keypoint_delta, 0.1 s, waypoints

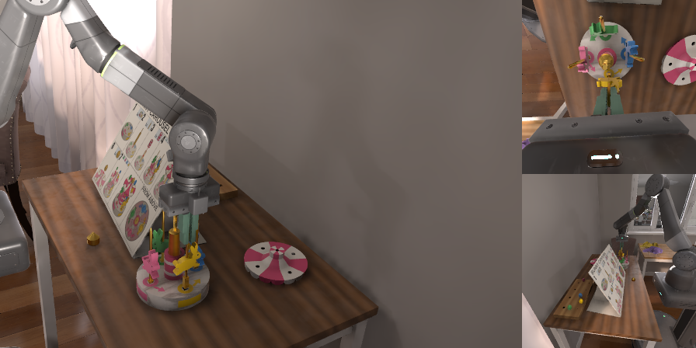R -88 602 888, 0 100 0, 81 0 58, 5. Base. Camera 1570, 5 45 89, 99 -10 0

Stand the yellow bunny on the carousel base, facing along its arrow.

R500508500504500502496500496 B501501500
